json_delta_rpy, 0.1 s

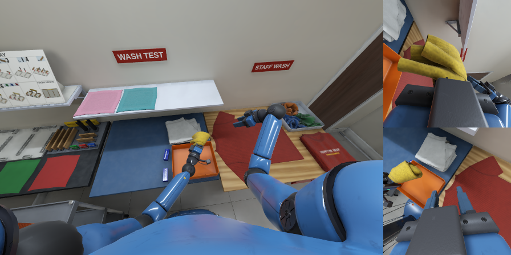R 579 -342 1166, 44 43 -79, 70 -71 0, 46. L 550 -122 1058, 88 -47 -3, -10 -25 96, 7. Base. Head -6 52. Camera 105 -8 1761, 61 -7 -79, -11 -99 0

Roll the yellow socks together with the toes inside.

{"left": {"position": {"x": 0.4, "y": 0.8, "z": -5.0}, "rotation": {"roll": 3.2, "pitch": -1.7, "yaw": -0.5}, "grip": 0.00}}
